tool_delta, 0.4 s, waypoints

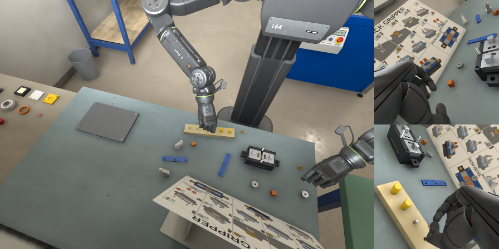R 78 630 392, 0 100 0, 20 0 -98, 0, tips 15 31 91, 16 44 92, 6 38 53, -8 34 48, -18 34 44. L 367 597 189, -21 98 -6, 87 22 44, 13, tips 14 -21 91, 14 -58 91, 5 -37 63, -8 -34 55, -18 -33 50. Base. Camera 677, -1 84 54, 100 1 0

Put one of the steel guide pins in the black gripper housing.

R584574491500501467500t501505498i501496497m500500500r500500500l501500501 L499500500500500500500t500500499i500501500m500500500r500500500l501500500 B500500500
